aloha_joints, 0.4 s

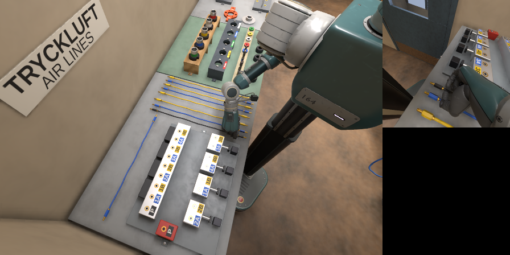R joints -63 0 20 119 65 -59 -62, 48 -155 21, -25 30 -92, 89 44 -10, 4, tips 18 32 105, 19 58 106, 6 43 74, -10 40 66, -22 39 59. Torso joints 896. Base. Camera 515 -53 821, -36 -31 -88, -68 74 2
[-1.099, -0.001, 0.351, 2.075, 1.130, -1.022, -1.082, 0.04, 0.018, 0.032, 0.105, 0.019, 0.058, 0.106, 0.006, 0.043, 0.074, -0.010, 0.040, 0.066, -0.022, 0.039, 0.059, 0.896, 0.000, 0.000, 0.000]

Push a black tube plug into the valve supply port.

[-1.082, -0.007, 0.346, 2.053, 1.129, -1.016, -1.076, 0.07, 0.017, 0.031, 0.106, 0.018, 0.063, 0.108, 0.006, 0.043, 0.074, -0.010, 0.040, 0.066, -0.021, 0.039, 0.060, 0.896, 0.000, 0.000, 0.000]
